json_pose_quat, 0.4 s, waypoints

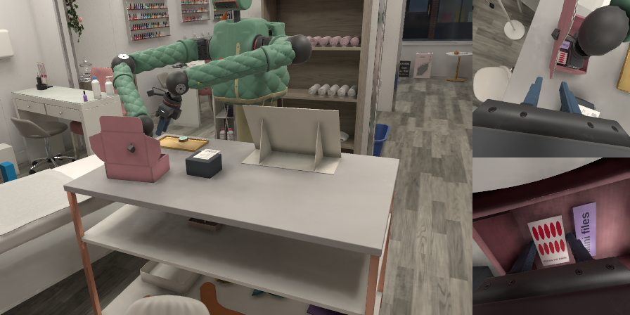R 891 24 19, 0 0 -100, 24 -97 0, 62. L 938 168 237, 8 -44 -89, -97 -24 3, 35. Base. Camera 2005 1186 671, -79 -50 -36, -52 85 -4
{"right": {"position": [0.891, 0.024, 0.019], "rotation": [0.002, 0.992, 0.123, -0.002], "gripper": 0.062}, "left": {"position": [0.938, 0.168, 0.237], "rotation": [0.154, 0.769, -0.595, 0.173], "gripper": 0.035}, "base": [0.000, 0.000, 0.000]}

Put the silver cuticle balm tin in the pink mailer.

{"right": {"position": [0.879, 0.020, 0.113]}}
